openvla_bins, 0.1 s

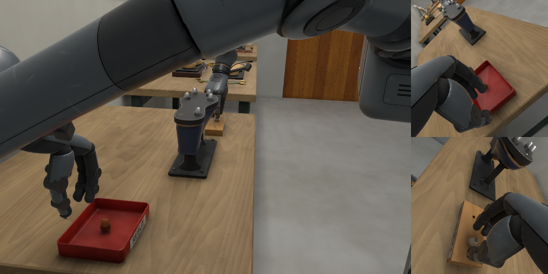R 44 -88 1304, -3 94 33, -40 29 -87, 29, tips 16 24 124, 26 69 124, 6 70 125, -13 41 66. L -195 94 549, -2 94 34, -27 32 -91, 30, tips 17 -24 123, 26 -70 125, 6 -70 125, -13 -40 67. Base. Camera 416, 2 -94 -34

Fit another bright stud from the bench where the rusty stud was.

128 132 129 128 128 128 77 128 128 128 128 127 128 128 127 128 128 128 128 128 128 128 128 128 128 81 128 128 128 128 128 128 128 128 128 128 128 128 128 128 128
